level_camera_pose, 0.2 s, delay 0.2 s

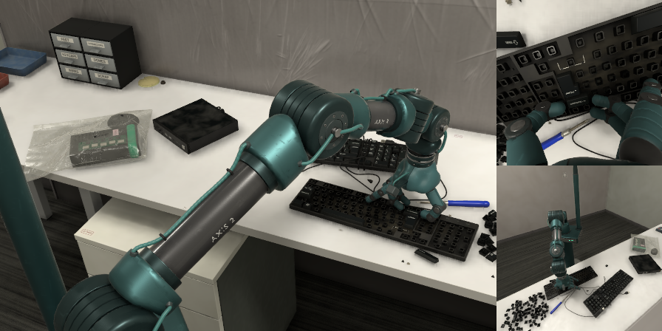R 309 924 1071, -2 100 1, -70 -2 71, 37, tips 0 -30 128, 35 98 133, 12 26 131, -12 24 130, -35 98 133. Camera 942, -4 58 81, 100 8 0
R577731518498600501430498571037t500500500i500500500m500500500r500500500l500500500

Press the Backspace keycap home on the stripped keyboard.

R577729518497600503430496571037t500501500i500504497r500502500l500504497
